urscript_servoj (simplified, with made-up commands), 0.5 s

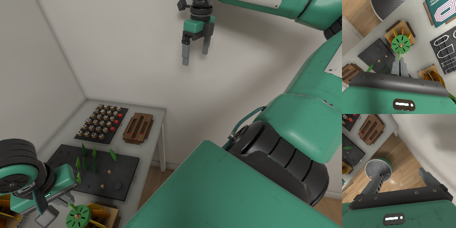R joints 15 111 -1 110 114 -97 19, 410 -527 403, 0 0 -100, 0 -100 0, 110. L joints 81 25 -85 125 84 -95 -94, 400 34 192, 0 0 -100, 23 97 0, 2. Torso joints 688. Base. Camera 109 -62 655, 47 -52 -71, -74 -67 0
right: servoj([0.2623, 1.9297, -0.0152, 1.9215, 1.9887, -1.6845, 0.3244])
right: rq_move(0)
left: servoj([1.4138, 0.4426, -1.4793, 2.1847, 1.4669, -1.6660, -1.6439])
left: rq_move(251)
set_torso([0.688])
set_base([0.000, 0.000, 0.0000])

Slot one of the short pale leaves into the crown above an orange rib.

right: servoj([0.2606, 1.9299, -0.0143, 1.9209, 1.9887, -1.6842, 0.3241])
left: servoj([1.3948, 0.4447, -1.4984, 2.1820, 1.4369, -1.6524, -1.6484])
left: rq_move(255)
set_base([0.000, 0.000, 0.0002])
